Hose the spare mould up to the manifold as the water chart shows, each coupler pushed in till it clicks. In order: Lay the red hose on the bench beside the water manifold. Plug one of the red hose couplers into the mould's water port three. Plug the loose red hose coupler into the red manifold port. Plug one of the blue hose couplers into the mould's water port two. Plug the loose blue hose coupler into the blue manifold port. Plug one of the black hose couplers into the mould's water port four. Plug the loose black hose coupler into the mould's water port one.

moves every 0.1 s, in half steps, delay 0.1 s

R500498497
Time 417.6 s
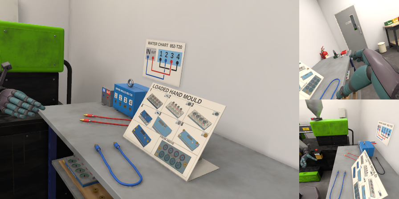C514 R421569435592536514526466410096t515488623i521606624m504606625r487607622l472604602e340484424

Rm500498500
Ri498500500m500481499r500489501l500498501
Ri496500500m500456485r500458494l502476507
Ri495500500m502444462r502436467l506446496
Rm502457456r503447447l507438468
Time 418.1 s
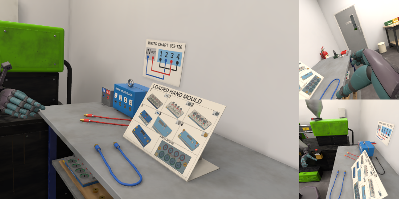C514 R421569435592536513526466410081t515488623i518606624m504563611r488565615l474579609e340484424

Ri498500500m502480467r502475452l504460454
Rm501495486
R500500497m500498493l501500485
Rm500500495r500500498l501500497
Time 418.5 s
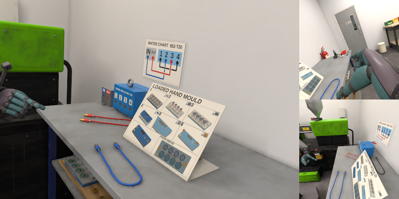C514 R421569435592536513526466410072t515488623i516605624m506543578r490540567l478539564e340484424

R500496497l501500498
R500486497e500488500
R500474497r500500499l500500498e499474501
R500458497l500500498e499460501
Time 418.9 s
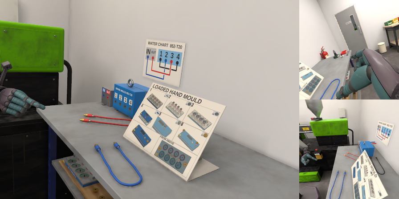C514 R421568435592536513526466410072t515488623i516605624m506543574r490540566l479539562e341482424

R500444497e500448497
R499434499e500438492
R500432497e500436492
R500436497e501440496
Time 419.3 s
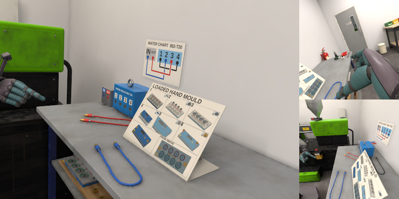C514 R421558435592536514527466410072t515488623i516605624m506543574r490540566l478539560e341473423

R500440497e500442500
R500442497e500444503
R500442497e500444503
R500442497e499444501
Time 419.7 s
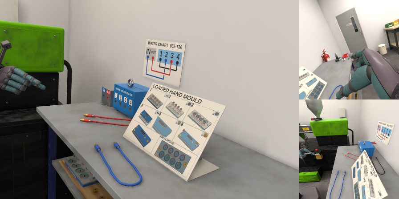C514 R421549435592536513526466410072t515488623i516605624m506543574r490540566l478539560e341464423

R500442497e500444500
R500444497e500444500
R498444496e499446501
R498444496e500446503
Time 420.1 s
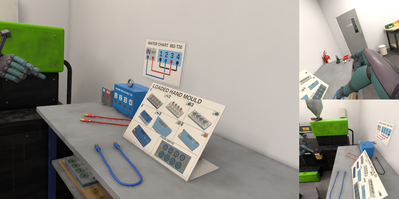C514 R421539435592536514527466410072t515488623i516605624m506543574r490540566l478539560e341455423

R500444497e499444501
R500446497e500446503
R500446497e499448504
R500452497e499452510
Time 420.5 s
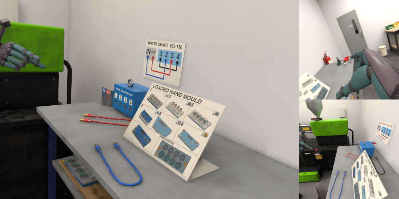C514 R421531435592536514526466410072t515488623i516605624m506543574r490540566l478539560e341446423

R500464497e497462511
hold
hold
hold
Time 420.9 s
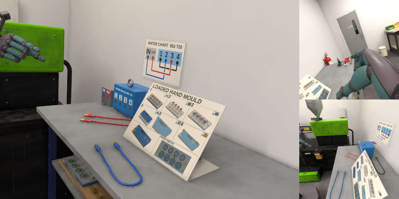C514 R421527435592536514526466410072t515488623i516605624m506543574r490540566l478539560e340441424

hold
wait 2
R503500500501498501500
R509506503500494503500
R517510505500492506500e516500504
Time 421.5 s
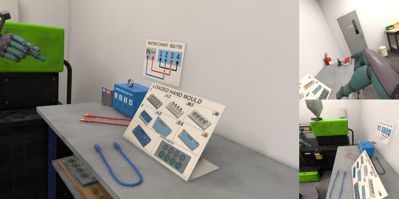C514 R422527436592537515528467410072t515488623i516605624m506543574r490540566l478539560e341441424

R526518508500488508500e524500504
R533524512502484510500e531498505
R536530515502480513500e535500503
R539536518502478516500e540500502
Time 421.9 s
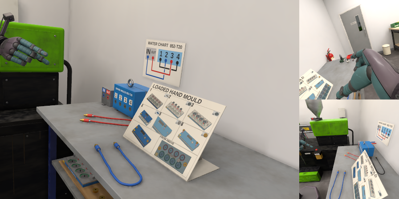C514 R426531438589541522536468412072t515488623i516605624m506543574r490540566l478539560e345441425

R540544519500476520500e545500502
R541552520499472524500e552500500
R539560520499470527500e557498499
R534566519498466531500e562498496
